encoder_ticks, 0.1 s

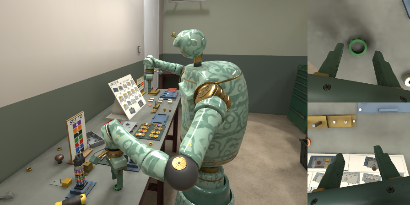R joints 119 103 -92 113 -137 133 -37, 327 -529 198, 1 0 -100, 3 100 0, 50. L joints 55 56 -51 113 109 -121 117, 449 292 34, -1 -1 -100, 48 -88 0, 50. Torso joints 263. Base. Camera 319 942 558, -2 -95 -30, -100 2 0
3397,3220,1001,3339,491,3564,1631,50,2675,2682,1463,3334,3291,676,3384,50,263,0,0,2048

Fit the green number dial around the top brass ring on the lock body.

3396,3220,1003,3339,490,3567,1629,50,2645,2677,1467,3325,3249,706,3358,50,263,0,0,2048
